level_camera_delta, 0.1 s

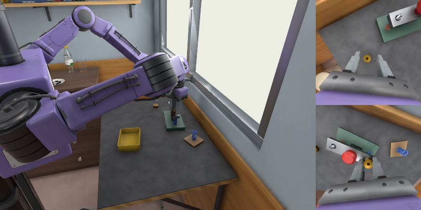R 73 456 748, 0 100 0, 65 0 -76, 26. L -16 491 946, 34 93 -16, -42 0 -91, 48. Base. Camera 558, -1 50 87, 100 2 0

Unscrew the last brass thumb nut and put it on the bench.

R500500500500426500489 L500500500500500500500 B500500500
